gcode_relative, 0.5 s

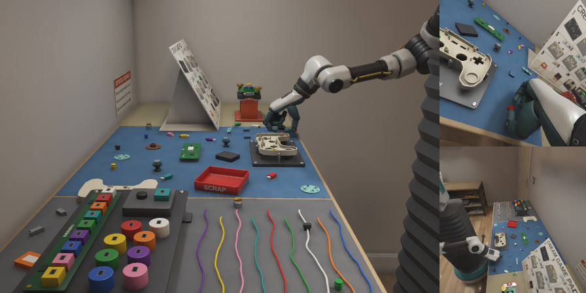R 370 -447 9, 0 0 -100, 95 -30 0, 10, tips 18 29 106, 18 65 107, 6 43 75, -10 40 66, -22 39 60. Base. Camera 730 753 372, -13 -94 -31, -99 14 0

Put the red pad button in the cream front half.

G91 G1 X0.0 Y0.0 Z-4.9 A0.0 B0.0 C0.0 S10.0
